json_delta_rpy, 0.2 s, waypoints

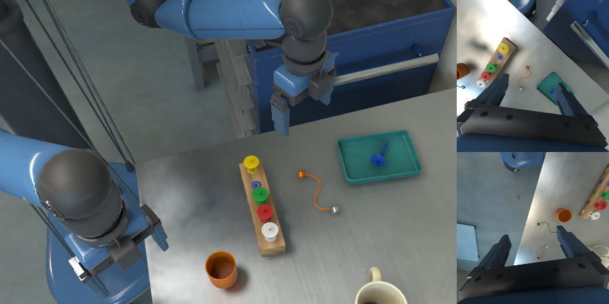R 569 -58 1070, 0 0 -100, 0 100 0, 94. L 519 340 1027, 0 0 -100, 0 100 0, 94. Base. Camera 914 -74 1728, -49 30 -82, 64 76 -10

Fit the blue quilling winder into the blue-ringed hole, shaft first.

{"right": {"position": {"x": 0.0, "y": 0.1, "z": 0.0}}, "left": {"position": {"x": 9.7, "y": 5.6, "z": -3.4}, "rotation": {"roll": 2.2, "pitch": -0.8, "yaw": -4.6}, "grip": 0.71}, "base": {"forward": 0.0, "left": 0.2, "turn_left": 0.0}}
